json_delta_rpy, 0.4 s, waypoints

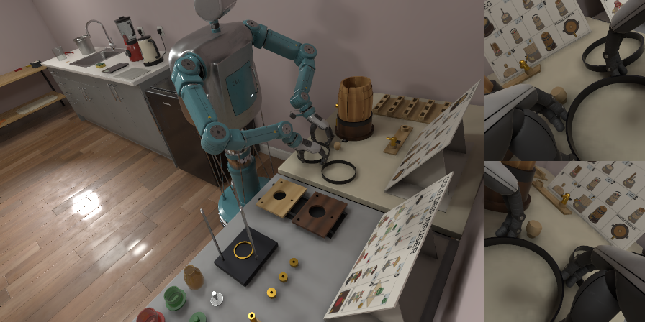R 491 -85 777, -5 19 -98, 98 22 0, 65, tips 9 5 124, 23 86 125, 7 84 125. L 473 49 776, 1 -20 -98, -100 -5 0, 42, tips 7 -21 123, 22 -82 125, 6 -73 123. Base. Camera 899 -987 1575, -54 60 -60, 82 53 -21

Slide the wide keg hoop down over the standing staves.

{"right": {"position": {"x": -2.3, "y": 7.2, "z": -0.4}, "rotation": {"roll": 0.7, "pitch": 0.0, "yaw": 0.2}, "grip": 0.05, "thumb": {"thumb_x": 7.3, "thumb_y": 39.0, "thumb_z": -6.8}, "index": {"index_x": -0.6, "index_y": -19.0, "index_z": -1.5}, "middle": {"middle_x": -1.0, "middle_y": -17.4, "middle_z": -3.6}}, "left": {"position": {"x": -1.1, "y": -7.2, "z": 0.9}, "rotation": {"roll": -0.6, "pitch": 0.0, "yaw": -0.3}, "grip": 0.25, "thumb": {"thumb_x": 7.9, "thumb_y": -3.8, "thumb_z": 1.0}, "index": {"index_x": 1.1, "index_y": 9.4, "index_z": -0.1}, "middle": {"middle_x": 0.0, "middle_y": 1.2, "middle_z": 1.7}}, "base": {"forward": -0.1, "left": 0.2, "turn_left": 0.0}}
